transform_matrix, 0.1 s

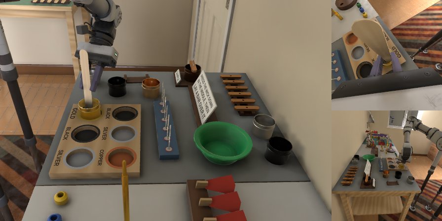R 478 -137 98, -23 -67 -71, -94 33 0, 23. Base. Camera 647 -869 529, 6 82 -57, 100 -5 5
matrix: -0.233 -0.944 -0.233 0.478 -0.668 0.329 -0.668 -0.137 0.707 0.000 -0.707 0.098; gripper: 0.023
base: 0.000 0.000 0.000

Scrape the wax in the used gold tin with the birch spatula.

matrix: -0.172 -0.968 -0.181 0.473 -0.688 0.250 -0.681 -0.142 0.705 0.007 -0.709 0.098; gripper: 0.000
